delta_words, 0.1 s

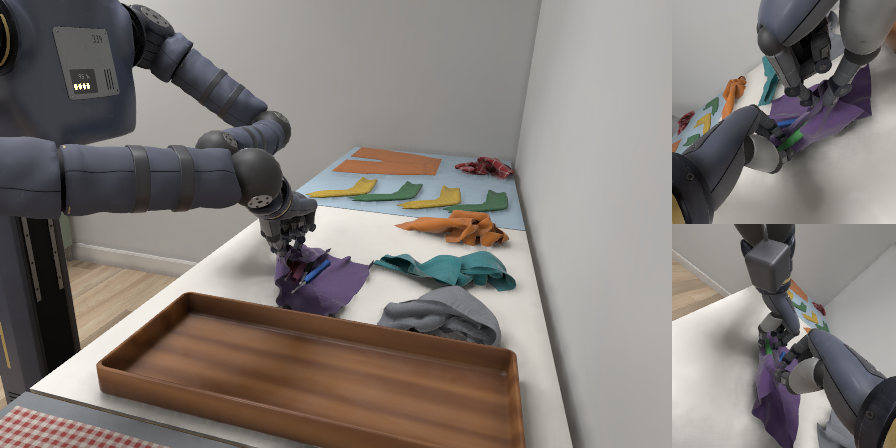R -73 317 748, 7 96 27, 23 -28 93, 0, tips 16 42 123, 16 56 125, 7 45 63, -10 43 56, -22 42 51. L -77 366 837, 9 100 0, -99 9 -6, 0, tips 15 -38 123, 16 -56 124, 6 -45 63, -10 -42 56, -22 -42 51. Base. Camera 401, 1 34 94, 100 -4 0

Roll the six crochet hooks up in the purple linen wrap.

R down 1 near 1 tipaway 0t501512495i502486495m500500500r500500500l500500500 L down 1 away 2 tipaway 0t503479491i504520491m500500500r499500501l501501501 B500500500
